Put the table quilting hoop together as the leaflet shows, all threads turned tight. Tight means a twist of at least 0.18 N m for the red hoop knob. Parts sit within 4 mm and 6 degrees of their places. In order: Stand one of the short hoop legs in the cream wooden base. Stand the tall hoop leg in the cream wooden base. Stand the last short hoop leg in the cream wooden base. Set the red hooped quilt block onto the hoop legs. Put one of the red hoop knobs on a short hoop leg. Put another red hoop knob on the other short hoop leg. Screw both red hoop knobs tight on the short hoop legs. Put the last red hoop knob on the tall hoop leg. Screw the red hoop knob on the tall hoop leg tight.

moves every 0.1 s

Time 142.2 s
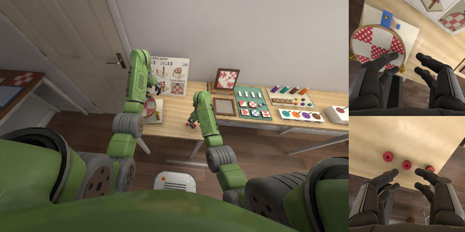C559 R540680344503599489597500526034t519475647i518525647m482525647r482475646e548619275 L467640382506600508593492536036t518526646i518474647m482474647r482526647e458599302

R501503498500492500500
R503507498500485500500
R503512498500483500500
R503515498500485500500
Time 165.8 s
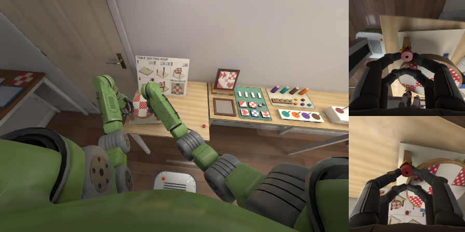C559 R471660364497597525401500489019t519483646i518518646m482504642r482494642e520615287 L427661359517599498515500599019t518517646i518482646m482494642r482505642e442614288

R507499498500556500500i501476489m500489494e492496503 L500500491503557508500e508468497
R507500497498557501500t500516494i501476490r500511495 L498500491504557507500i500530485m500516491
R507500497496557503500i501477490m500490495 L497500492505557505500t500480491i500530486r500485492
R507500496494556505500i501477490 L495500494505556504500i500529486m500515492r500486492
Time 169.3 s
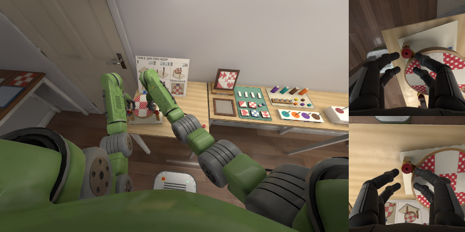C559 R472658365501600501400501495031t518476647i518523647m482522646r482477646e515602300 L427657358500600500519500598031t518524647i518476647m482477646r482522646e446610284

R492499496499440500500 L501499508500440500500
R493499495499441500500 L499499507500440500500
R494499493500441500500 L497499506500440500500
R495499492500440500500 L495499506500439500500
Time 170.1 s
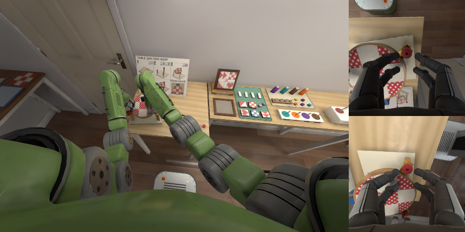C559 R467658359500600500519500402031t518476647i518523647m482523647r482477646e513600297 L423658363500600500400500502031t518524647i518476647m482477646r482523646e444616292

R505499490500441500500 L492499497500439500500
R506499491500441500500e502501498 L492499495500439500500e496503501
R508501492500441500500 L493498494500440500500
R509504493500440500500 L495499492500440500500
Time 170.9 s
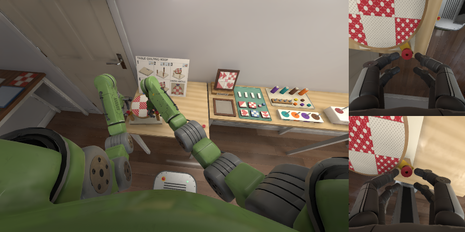C559 R473661356500600499595500532031t518476647i518523647m482523647r482477646e518602293 L419660358500600500515500401031t518524647i518476647m482477646r482523646e442624290

R507502501499454499500 L504506490499440500500
R504501500499476500500 L505503491499441501500
R502500499 L505502493499453501500
R502499499500499500500 L504501496500475501500
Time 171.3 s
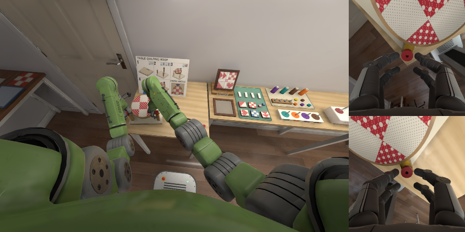C559 R474662356501600498580500560031t518476647i518523647m482523647r482477646e518600293 L420662356499600499577500436031t518524647i518476647m482477646r482523646e443627287

hold
L501499499500499500500
hold
hold
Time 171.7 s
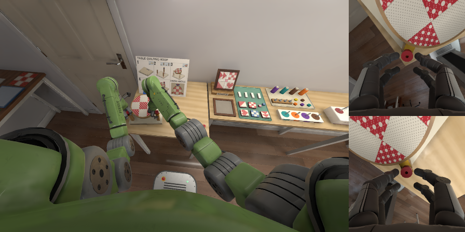C559 R474662356501600499580500560031t518476647i518523647m482523647r482477646e518600293 L420662356499600499579500439031t518524647i518476647m482477646r482523646e443627287

hold
R501500498501500501500t500506500i500495500m500494500r500505500 L501498498501501500500t500495500i500505500m500504500r500496500
R501500498502501501500
Rt500506500i500495500m500494500 L501499499501501499500t500495500i500505500m500504500e499498500
R501499499500502500500t500502500i500495500m500496500r500505500e499499501 L501500499501502499500t500495500i500505500m500504500r500496500e499496500
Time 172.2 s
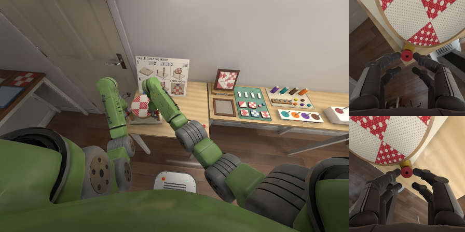C559 R474663356500600500580500560023t518481647i518520647m482518647r482481646e518601292 L420663356500600500578500438023t518519647i518480647m482480646r482520646e443627287

R500500499500505500500t500514494i500480492m500481492r500518493 L500500500500505500500t500499500i500501500m500504500r500496500
R499500498500512500500t500527486i500463480m500465479r500534481 L499500500500512500500t500492497i500511496m500509497r500491497
R496500497500531500500t500531483i500460475m500463476r500536477 L498500503500530501500t500478489i500531484m500528486r500472486
R493499497499549500500t500526487i500465480m500478486r500522487 L497499505500546502500t500467481i500545471m500540473r500460473
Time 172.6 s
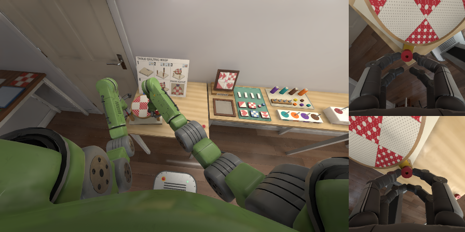C559 R473664356500600500591500541018t518483646i518518646m482504641r482494641e518603293 L419664356500600500563500423019t519517646i518482646m482491643r482509643e443627287

R492499498498558500500t500523489i500468483m500482490r500518490 L498498507499555503500t500470483i500542474m500531480r500469480
R492499500497560501500t500521490i500469484m500483491r500517491 L499498507499556505500t500471485i500541476m500525485r500475485
R493498502496561502500i500470485m500484492r500516492 L502497507500557508500t500472486i500540477m500524486r500477486
R494498504495561503500t501520491i500471486m500485492r500515493 L504497506502557510500t500473487i500539478m500523487r500478487
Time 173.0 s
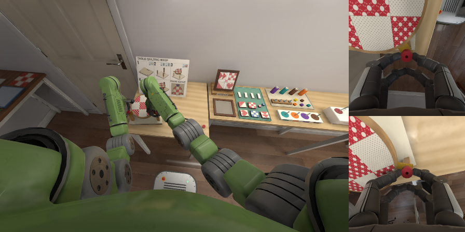C559 R470663356498600496591500459019t518483646i518518646m482504641r482494642e516603295 L419663360493600501489500401018t519516646i518482646m482495641r482505641e444624288

R496498505495561505500t501519491i500472486 L506497505505557510500t500474487i500537479m500522487r500479487
R497498506495560507500t501519492i500472487m500486493r500514493 L506497504506556509500t500476488i500536481m500520488r500480489
R499498506497560508500t500518492i500473487m500487493r500513493 L507497502507557507500t499477489i500534483m500518490r500482490
R501498507499560508500 L507498502506557505500t499478490i500533484m500517491r500483491
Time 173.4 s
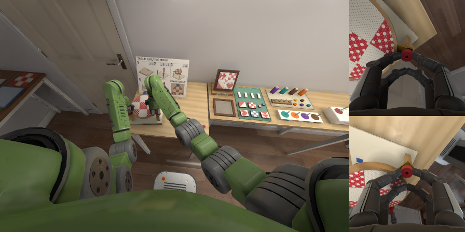C559 R468663359485599496527500404019t519483646i518518646m482505642r482494642e519607296 L420663362488598517419500441018t519516646i518482646m482495641r482505641e447628281

R503498506500560507500i500475488m500488493r500512494 L507498501504556502500i500532484m500516491r500484491
R503499505501560507500 L507498500502556501500t500479491i500531485r500485492
R504499505502560505500t500517493m500489494r500511494 L507499498501556500500m500515492
R505499504502561503500i500475489 L506499497501557500500t500480491i500530486m500514492r500486493
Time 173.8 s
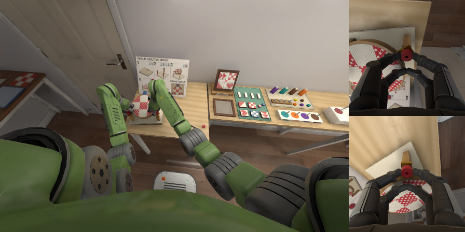C559 R468663362480597513445500417019t518483646i518518646m482505642r482494642e522615290 L424663363505597525402500518019t518517646i518482646m482495642r482505641e445627279

R506499503501561501500 L506499496500557500500t500481492i500529487m500513493r500487494
R507499502500561500500 L506499496500557501500i500528488m500512494r500488494
R507499501500560500500 L505499495499557502500t500482492i500527488
R507499499500561500500 L505500494499558504500t500482493m500511495r500489495
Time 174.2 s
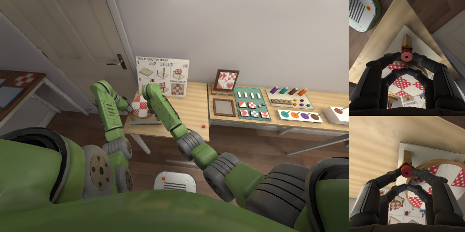C559 R471663364497597525401500488019t518483646i518518646m482505642r482494642e519616288 L426663362520597513445500584019t518517646i518482646m482495642r482506642e442621284

R508499498499561501500e490494505 L504500493499558505500t500483493i500526489m500510495r500490495e499465513
R508500497497561502500 L503500492499557507500i500525489
R508500496494560504500 L502500491501557508500t500484494i500524490m500509496r500491496
R507501495493560507500 L501500492503557508500t500485494i500523491m500508496r500492496
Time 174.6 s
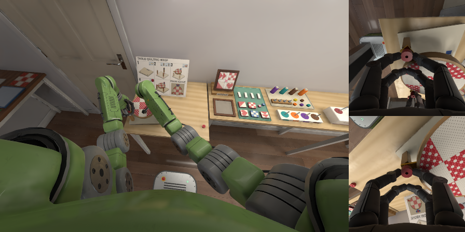C559 R475663363513598515427500568019t518483646i518518646m482505642r482494642e514611293 L427663358515599497524500597019t519517646i518482646m482494642r482506642e443610288

R507501494494560510500 L499500492504557507500i500522491m500507497r500493497
R506501492496556510500 L497500492504556506500t500486494i500521492m500506497r500494497
R504500494498537507500 L495500492504557504500t500487495i500520493r500495498
L494500494505557502500i500519493m500505498
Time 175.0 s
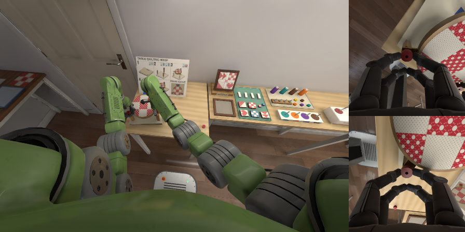C559 R476663360507600500492500600019t518483646i518518646m482505642r482494642e516609296 L425663355503600495587500549019t519517646i518481647m482494642r482506642e445607284

L493500496505557501500r500495498
L493500498504553501500m500504498r500496498
L495500499502534501500t499488495i500518493
L499499499500514500500m500503498r500497498
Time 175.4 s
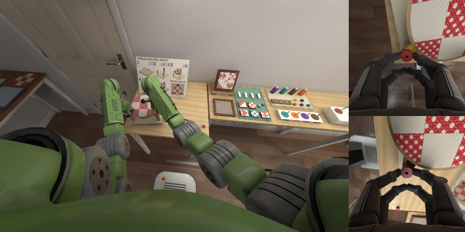C559 R476663360506600500494500600019t518483646i518518646m482505642r482494642e516610297 L422664355500600499598500482019t519517647i518481647m482494643r482506642e446605281

Lt500489496
Lt500488495m500504498r500496498
Lt500486495i500521492m500506498r500494498
Lt500485494i500522491m500508497r500493497
R501499498500500499500t500509497i500487496m500494498r500505498 L501499499500499500500t500493497i500512496m500504498r500496498
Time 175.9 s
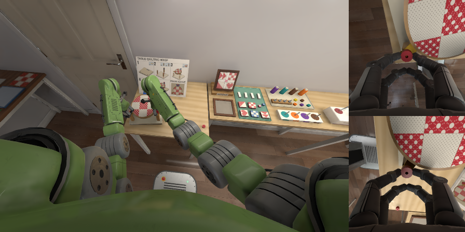C559 R476663360506600500494500600019t518483646i518518646m482505642r482494642e516610297 L422664355500600499598500479019t518517647i518482647m482494642r482506642e445605282

R501498499500500498500t500499500i500499500m500499500r500501500 L501498499498499501500t501500500i500500501m500499500r500501500
R501498499501499498500i500501500m500501500r500499500 L501498499498499501500t500501500i500499500
R501498499501499501500t500499500i500501500m500502500r500499500 L501498499501498500500t500501500i500498500m500498500r500502500
R501498499500494502500t500499500i500502500r500498500 L502498498503494499500t500502500i500498499m500498500r500502500
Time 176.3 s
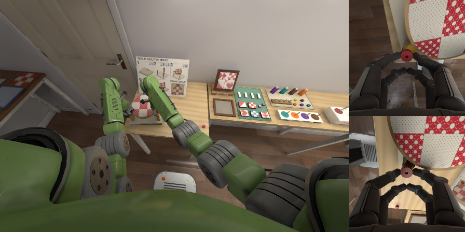C559 R476663360507600501493500600023t518480647i518520647m482506642r482492643e516609296 L422663355500600498598500481023t519519647i518480647m482493643r482508642e446605282

R501496501500487502500t500498500i500502500m500502500r500498500 L503496498502487500500t500502500i500497500m500497500r500503500
R501495502500473501500t500495500i500505500m500510502r500491502 L505494499500473500500t500505500i500496500m500490502r500510502
R499494505499457501500i500503500m500513503r500489503 L508494500500456500500t500503500i500498500m500488503r500511503
R497493506499445501500t500498500m500513503r500489503 L509493501500444500500m500489503r500511503
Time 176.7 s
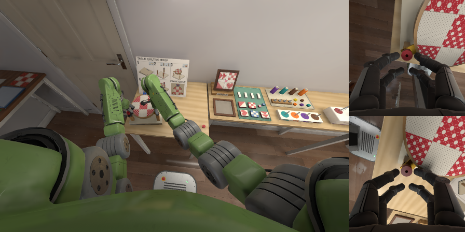C559 R476662362505600502457500590031t518476647i518523647m482514644r482485644e516609297 L424662355500600499598500519031t519524647i518476647m482485644r482515644e446606282

R496491507499441502500m500509502r500492502 L509492503500440500500m500493502r500507502
R495493504498441502500 L508492505500440500500m500496502r500505502
R493495503497442501500m500503501r500497501 L507495506500440500500m500497501r500503501
R492498501498441500500 L505498507500440500500
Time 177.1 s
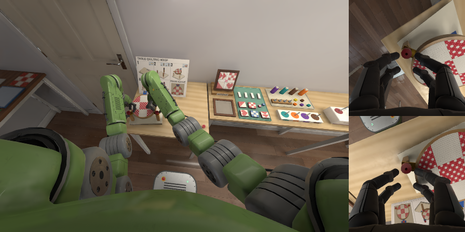C559 R473659365501600501404500528032t518476647i518524647m482522646r482478646e515605299 L427659357500600500550500587031t519524647i518477647m482477647r482523647e446609283

R492499499499440500500 L503500507500440500500
R492500496499440500500 L501499508500440500500
R492499495499441500500 L499499508500439500500
R494499493500441500500 L497499507500439500500
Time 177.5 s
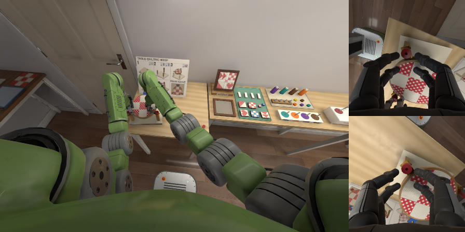C559 R469659364500600500416500445031t518476647i518524647m482523646r482477647e513601300 L427659361501600500466500594031t519524647i518477647m482477647r482523647e446613287

R496499492500441500500 L495499506500439500500
R497499491500441500500 L494498504500440500500
R498499490500441500500 L493498503500440500500
R500499489500441500500 L492499501500440500500
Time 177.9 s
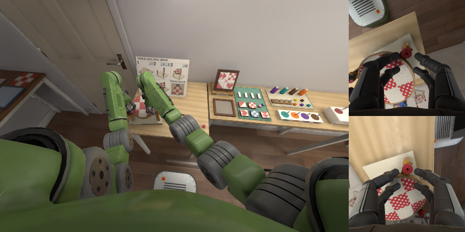C559 R467659361500600500485500401031t518476647i518524647m482523646r482477647e513602298 L424659363500600500406500535031t519524647i518477647m482477647r482523647e444616291

R502499489500440500500 L492499499500439500500
R504499490500440500500 L492499497500439500500
R506499491500441500500 L492499495500440500500
R508501492500441500500 L493499494500440500500
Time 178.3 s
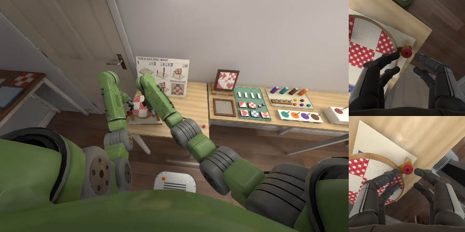C559 R468659357500600500565500424031t518476647i518524647m482523646r482477647e514603295 L421659363500600500413500451031t519524647i518477647m482477647r482523647e442620292

R509503493500441500500 L495499492500440500500
R510506495500440500500 L496500491500439500500
R510507497500440500500 L498503490500439500500
R510506499500441500500 L500505490500440500500
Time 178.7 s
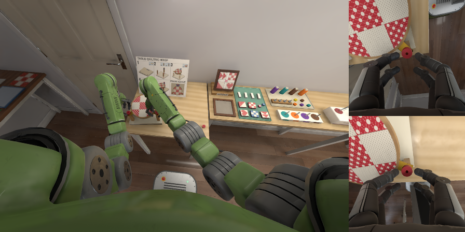C559 R472662356500600500600500499031t518476647i518524647m482523646r482477647e517604293 L418660360500600500482500402031t519524647i518477647m482477647r482523647e442624290

R509504500500442499500 L502506490500440500500
R507502501500454500500 L504506490500440499500
R504501500500476500500 L506505490500441499500
L505502493500454500500
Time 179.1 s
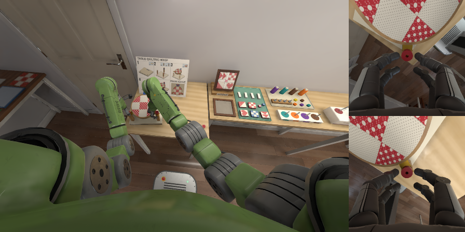C559 R474663356500600500582500558031t518476647i518524647m482523646r482477647e518603292 L419663356500600500563500422031t519524647i518477647m482477647r482523647e443628288

R502499499500499500500 L503500496500475500500
L502499498
R501499499
hold
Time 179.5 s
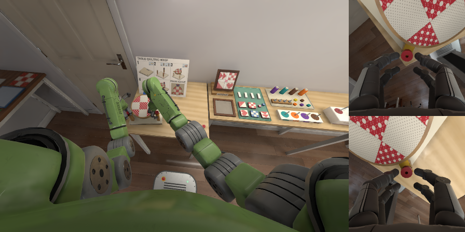C559 R474663356500600500581500559031t518476647i518524647m482523646r482477647e518603293 L420663356500600500578500438031t519524647i518477647m482477647r482523647e443629287

L501499499500500500500
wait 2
Rt500506500i500495500m500495500r500505500 Lt500494500i500506500m500505500r500495500
L501499499500501500500
R501500498500501500500t500506500i500495500r500505500 Lt500494500m500505500r500495500
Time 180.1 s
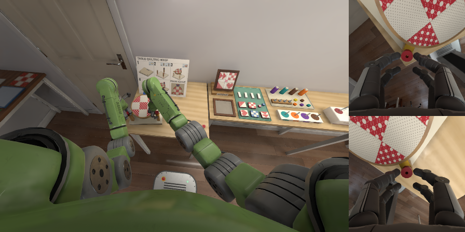C559 R474663356500600500581500558024t518480647i518521647m482520647r482480647e518603293 L420663356500600500578500438023t519520647i518480647m482479647r482520647e443629287

R501500498500502500500t500504500i500495500m500495500r500505500 L500499499500502500500t500499500i500501500m500505500r500495500
R500500498500506500500t500515494i500479491m500481492r500520492 L500499499500506500500t500486494i500519492m500518493r500483493
R499500498500513500500t500528485i500461478m500464479r500536479 L499500500500512500500t500474487i500535481m500533482r500468482
R497500497500531500500t500531482i500457472m500463475r500537475 L498500502500529501500t500471484i500540476m500534478r500466479
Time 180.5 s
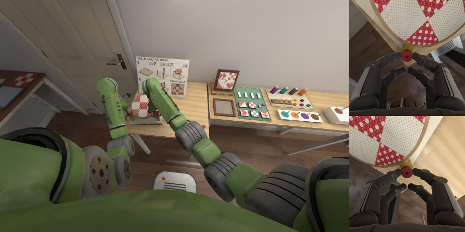C559 R474663356500600500586500550019t518483646i518518646m482506641r482495642e518603293 L420663356501600500572500431019t519517646i518482646m482495642r482506642e443628287

R494499497499548500500t500525486i500464479m500479487r500521486 L497499505500546502500t500475487i500535480m500520487r500480488
R492499499498557500500t500522489i500467483m500483491r500517491 L498498506499555504500t500477489i500533483m500517490r500483491
R492499500496560500500t500520490i500469484m500485492r500515492 L499498507499557506500m500516491
R493498502495560502500m500485492 L502498507500556508500i500533483
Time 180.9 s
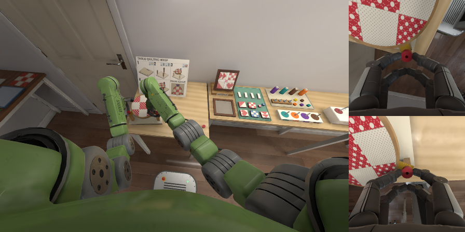C559 R471663356500600496597500477018t518484646i518518646m482505641r482495641e516603295 L419663359496600500508500400018t519517646i518482646m482495641r482506641e443626289

R494498504495560503500t501520491i500470485 L504497507502556510500t499478490i500532484
R496498505495561505500 L506497505504557510500
R497498506496561507500 L506497504506557509500m500516491r500484491
R499498506498560508500 L507498503507557507500
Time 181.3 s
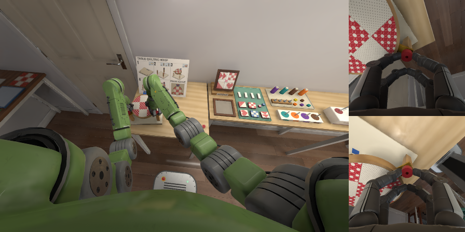C559 R468663358489599494546500411019t519483646i518518646m482506641r482495641e517605297 L420663362487598513433500426018t518517646i518482646m482495641r482506641e446628284

R501498506499560508500 L507498502506556505500
R503499506500560507500 L507498500504556502500t500479490i500531485m500515492r500485492
R503499506501560506500t499519491i500471486m500486493r500514493 L506499500502556500500i500530485
R504499505502560505500 L506499499501557500500t500480491r500485493
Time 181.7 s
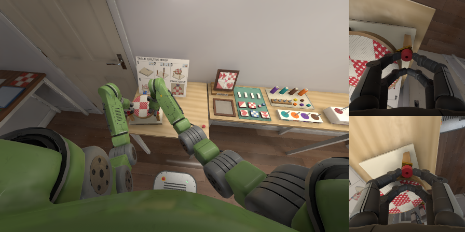C559 R468663362479597509462500407019t519483646i518518646m482506641r482495641e522614292 L423662363500597525400500498019t518517646i518482646m482495641r482506641e446630279

R505499504502560503500 L507499498501557500500m500514492
R506499503501561501500 L507499496501557501500
R507500502500561500500 L506499496500557501500
R507500501500560500500 L505499495499557502500
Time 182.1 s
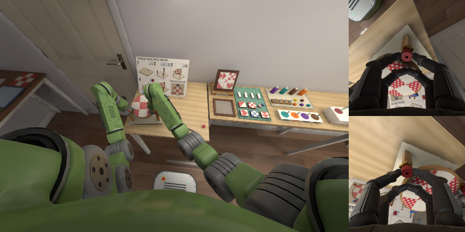C559 R471663364492597524405500469019t518483646i518518646m482506641r482495642e520617288 L426663362518597518430500571019t518517646i518482646m482495641r482505641e442625283

R507499499501560500500e491496502 L505499494498557504500i500529486m500514493r500486493e496459513
R508500498499560501500e491497503 L504500493499557506500e500458511
R508500497496561502500 L504500492500558507500
R508500496493561504500 L502500492501557508500t500481492i500528487m500513493r500487493
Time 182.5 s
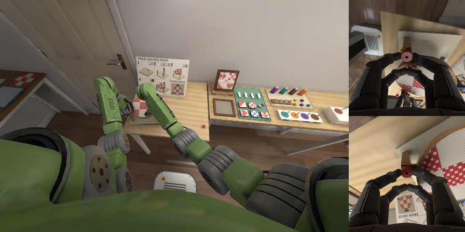C559 R474663364511597520414499551019t518483646i518518646m482506641r482495642e515614291 L427663359518598500504500600019t518517646i518482646m482495642r482505642e442612288

R507501496493560507500 L500500492503557508500
R507502494494560510500t501522490i500471485m500484491r500516491 L498500492504557507500m500512493r500488494
R506501492496556510500t501523489i500470484m500483490r500517490 L497500492504557505500t500482492i500527488m500512494
R504500494498537507500i500469484m500482490r500518490 L496500493504557504500r500489494
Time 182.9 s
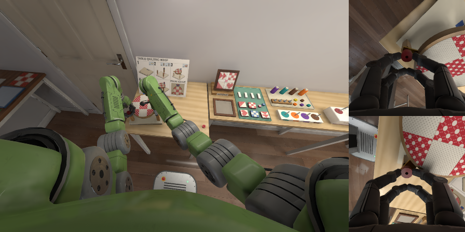C559 R476663361508600502481500598019t518483646i518517646m482506641r482495641e515610296 L426663356505600494576500565019t518517646i518482646m482495642r482505642e445608285

Re503497501 L494500494505557503500i500526488m500511494e502498496
R501499498 L493500496505557501500
Re500498500 L493500497504553500500e500492494
L496499498502534500500
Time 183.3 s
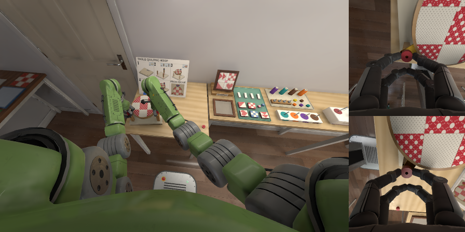C559 R476664360506600500494500600019t519483646i518517646m482505641r482495641e516610296 L423665355500600499600499491019t518517646i518482646m482494642r482505641e446607282

hold
hold
hold
hold
R501499499500500499500t500518492i500476489m500487493r500513493 Lt500486495i500520492m500509496r500492496
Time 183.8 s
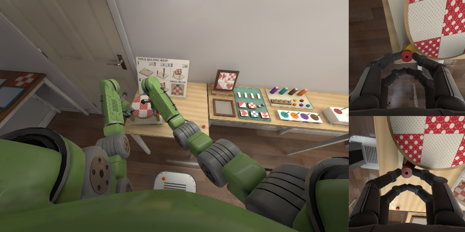C559 R476664360506600500494500600019t519483646i518517646m482505641r482495641e516610296 L422665355500600499598500480019t518517646i518482646m482494642r482505641e445606281

R501498499t500506498i500491497m500495498r500505498 L501498499500499501500t500495499i500507498m500503499r500497499
R501498499500499500500t500499500i500501500m500501500r500499500 Lt500501500i500499500m500499500r500501500
R501497499500497501500t500499500i500501500m500501500r500499500 L501497499500498500500m500499500r500501500
R501497500500490501500t500498500i500501500m500501500r500498500 L502496499501491500500t500501500i500498500m500498500r500502500
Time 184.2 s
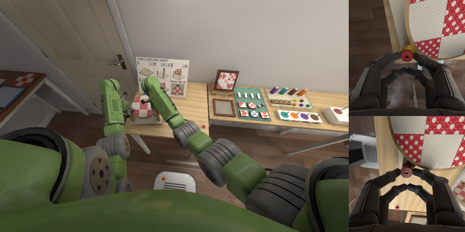C559 R476664360506600500492500600023t519481646i518520646m482507642r482493642e516610297 L422664355500600499598500481023t518519647i518480647m482493642r482507642e446606282

R501496501500481501500t500498500i500502500m500502500r500498500 L504495498501481500500t500502500i500498500m500498500r500502500
R500494503500467501500t500496500i500503500m500503500r500497500 L507495498500466500500t500504500i500496500m500493501r500507501
R499493505500454501500m500503500 L508493500498453499500t500505500m500489503r500511503
R497492506499447501500t500499500m500508502r500492502 L508492502496447498500t500502499i500498500m500488503r500512503
